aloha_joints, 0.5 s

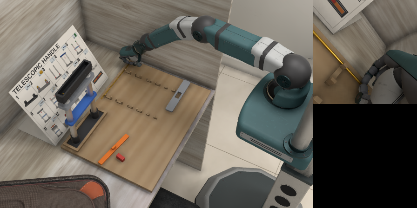R joints 7 87 49 6 -16, 783 -80 17, 2 -17 -99, 99 10 0, 0, tips 18 38 106, 19 53 108, 7 43 67. Torso joints 744. Base. Camera -82 989 1456, 34 -51 -79, -83 -56 1
[0.117, 1.525, 0.855, 0.099, -0.274, 0.00, 0.018, 0.038, 0.106, 0.019, 0.053, 0.108, 0.007, 0.043, 0.067, 0.744, 0.000, 0.000, 0.000]

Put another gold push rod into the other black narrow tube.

[0.113, 1.443, 0.973, -0.006, -0.307, 0.00, 0.018, 0.040, 0.105, 0.020, 0.051, 0.106, 0.007, 0.043, 0.065, 0.744, 0.000, 0.000, 0.000]
